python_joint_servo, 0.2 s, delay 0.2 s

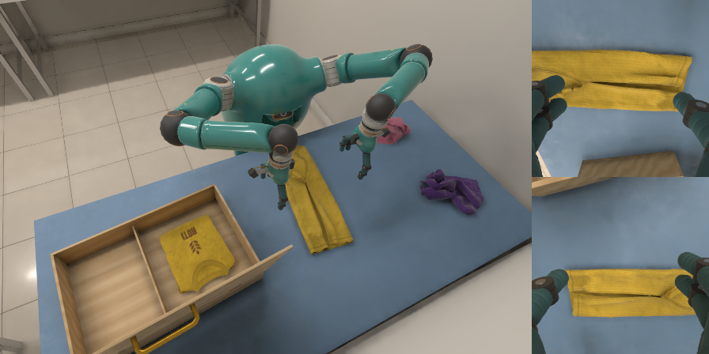R joints 132 66 -78 93 -67 103 57, 505 -174 251, -3 -1 -100, -100 -1 3, 101, tips 0 -58 146, 12 60 147, -12 60 147. L joints 149 61 -99 94 -55 90 57, 485 111 259, -2 -1 -100, 100 -6 -2, 100, tips 0 59 146, 12 -58 147, -12 -59 147. Torso joints 384. Base. Camera 952 -408 1030, -52 24 -82, 34 94 5
right.servo_j([2.306, 1.160, -1.353, 1.615, -1.166, 1.799, 0.996])
right.gripper.move(0.101)
right.move_thumb(0.000, -0.058, 0.146)
right.move_index(0.012, 0.060, 0.147)
right.move_middle(-0.012, 0.060, 0.147)
left.servo_j([2.608, 1.057, -1.720, 1.638, -0.958, 1.571, 0.991])
left.gripper.move(0.100)
left.move_thumb(0.000, 0.059, 0.146)
left.move_index(0.012, -0.058, 0.147)
left.move_middle(-0.012, -0.059, 0.147)
torso.move(0.384)
base.move(0.000, 0.000, 0.000)

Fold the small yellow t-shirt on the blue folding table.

right.servo_j([2.247, 1.057, -1.378, 1.535, -1.230, 1.727, 0.992])
right.gripper.move(0.091)
right.move_thumb(0.000, -0.055, 0.145)
right.move_index(0.012, 0.053, 0.146)
right.move_middle(-0.012, 0.052, 0.146)
left.servo_j([2.514, 0.978, -1.740, 1.530, -1.022, 1.513, 0.939])
left.gripper.move(0.088)
left.move_thumb(0.000, 0.055, 0.145)
left.move_index(0.012, -0.050, 0.146)
left.move_middle(-0.012, -0.050, 0.147)
